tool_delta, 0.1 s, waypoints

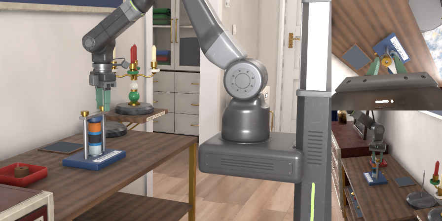R -218 292 1691, 0 100 0, 57 0 -82, 42. Base. Camera 476, 0 18 98, 100 0 0

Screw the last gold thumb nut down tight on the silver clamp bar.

R504507466500500500500 B500500500
